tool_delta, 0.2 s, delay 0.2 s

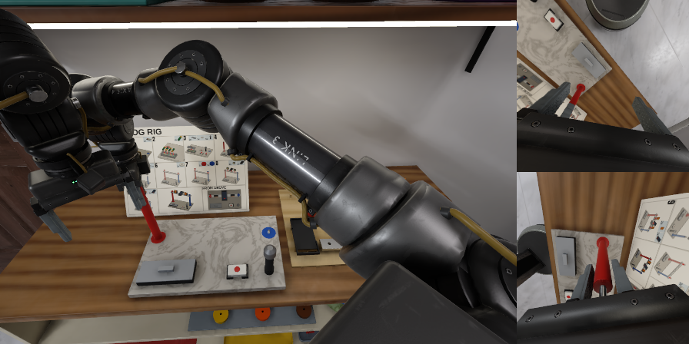R -307 430 439, 0 100 0, -37 0 93, 31. L -291 339 292, 0 100 0, -78 0 -62, 110. Base. Head -38 38. Camera 624, 0 62 78, 100 0 0

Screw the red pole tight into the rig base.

R501499500500500445488 L500500500 B500500500
